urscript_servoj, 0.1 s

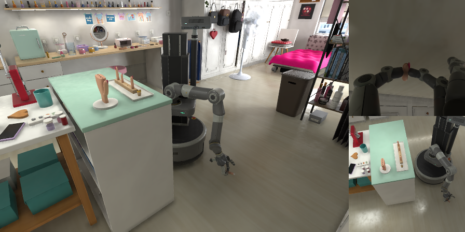R joints -63 77 -6 102 145 34 97, 327 489 62, 11 46 -88, -96 27 2, 9, tips 0 -20 158, 30 107 170, 0 12 160, -30 100 174. Torso joints 264. Camera 1549 259 1238, -87 -15 -48, -16 99 -2
servoj([-1.1018, 1.3478, -0.1094, 1.7799, 2.5365, 0.5923, 1.6890])
rq_move(240)
set_thumb([0.000, -0.020, 0.158])
set_index([0.030, 0.107, 0.170])
set_middle([0.000, 0.012, 0.160])
set_ring([-0.030, 0.100, 0.174])
set_torso([0.264])

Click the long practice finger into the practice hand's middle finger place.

servoj([-1.1021, 1.3276, -0.1105, 1.7962, 2.5287, 0.5872, 1.6977])
rq_move(255)
set_thumb([0.000, -0.017, 0.156])
set_index([0.030, 0.099, 0.174])
set_middle([0.000, 0.007, 0.157])
set_ring([-0.030, 0.097, 0.175])
set_torso([0.266])
